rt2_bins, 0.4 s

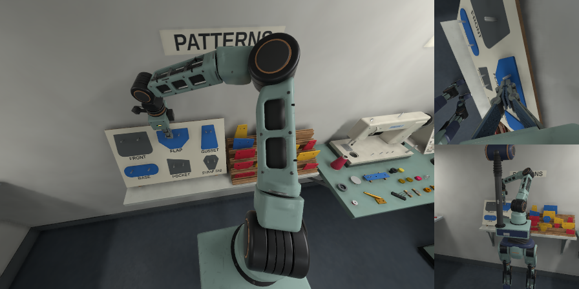R 520 257 294, 28 0 -96, 96 -1 28, 0. Base. Head -10 48. Camera -1 121 771, 66 -12 -74, -17 -98 0

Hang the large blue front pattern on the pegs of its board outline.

0 79 104 159 127 131 128 220 128 128 128 128 128
